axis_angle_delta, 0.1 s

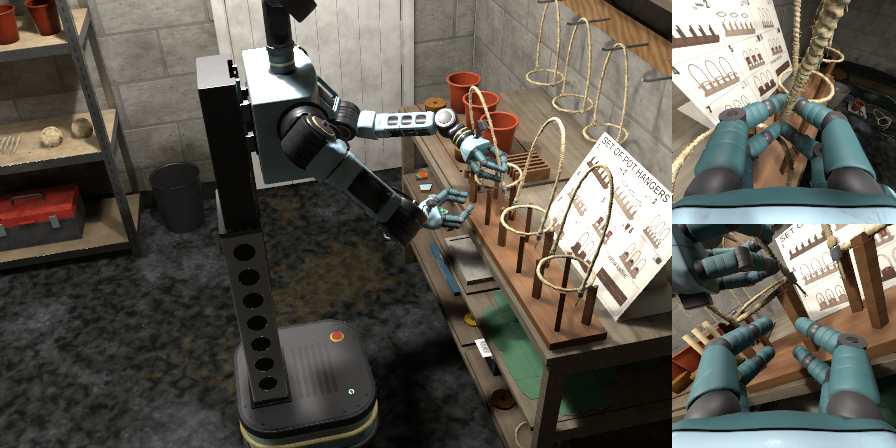R 504 -49 833, 99 10 8, 12 -86 -49, 22, tips 19 -19 130, 19 19 130, -19 18 130, -19 -18 130. L 592 -64 927, 39 -87 -31, -89 -44 12, 0, tips 19 6 130, 19 -3 128, -19 -8 130, -19 1 128. Base. Camera -63 -1539 1931, 11 80 -59, 98 -18 -7

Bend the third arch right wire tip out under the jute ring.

right position: 0.0 1.7 0.7; rotation: 0.98 -0.17 0.03 18.6; gripper: 1.8; thumb: 0.0 0.2 0.0; index: 0.0 -0.3 0.0; middle: 0.0 -0.3 -0.1; ring: 0.0 0.4 -0.1
left position: 0.0 0.0 0.0; rotation: -1.00 0.01 -0.03 0.1; thumb: 0.0 -2.5 -1.6; index: 0.0 3.1 -2.4; middle: 0.0 3.7 -2.7; ring: 0.0 -3.1 -2.5
base: 0.0 0.0 0.0
